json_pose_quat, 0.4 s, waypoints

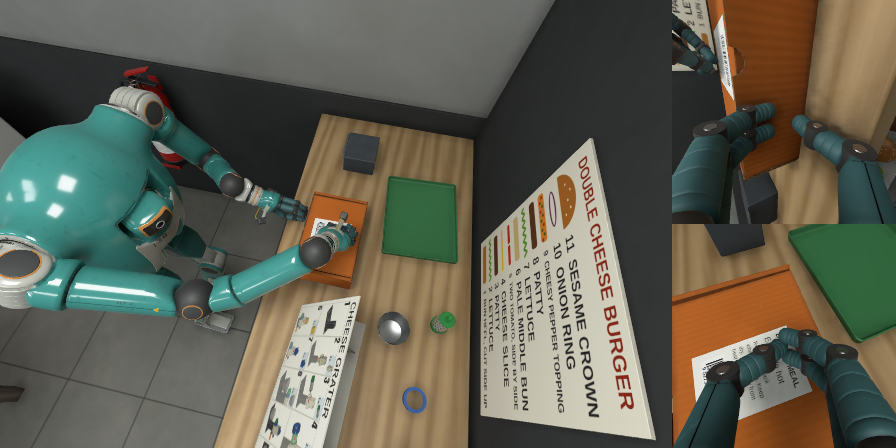R 636 121 102, 20 67 -71, 96 -28 0, 0, tips 0 -5 145, 12 3 146, -12 5 145. L 486 164 42, 88 1 -47, -47 1 -88, 16, tips 0 17 145, 12 -16 147, -12 -16 147. Base. Camera 679 -311 959, -8 46 -89, 98 21 3
{"right": {"position": [0.636, 0.121, 0.102], "rotation": [0.226, -0.741, -0.554, -0.304], "gripper": 0.000, "thumb": [0.000, -0.005, 0.145], "index": [0.012, 0.003, 0.146], "middle": [-0.012, 0.005, 0.145]}, "left": {"position": [0.486, 0.164, 0.042], "rotation": [0.366, -0.605, 0.610, -0.359], "gripper": 0.016, "thumb": [0.000, 0.017, 0.145], "index": [0.012, -0.016, 0.147], "middle": [-0.012, -0.016, 0.147]}, "base": [0.000, 0.000, 0.000]}

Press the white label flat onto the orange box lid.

{"right": {"position": [0.611, 0.120, 0.096], "rotation": [0.226, -0.743, -0.554, -0.300], "thumb": [0.000, -0.003, 0.144], "index": [0.012, 0.002, 0.146], "middle": [-0.012, 0.006, 0.146]}, "left": {"position": [0.487, 0.164, 0.042], "rotation": [0.366, -0.605, 0.610, -0.358], "gripper": 0.017, "thumb": [0.000, 0.016, 0.145], "middle": [-0.012, -0.018, 0.147]}}
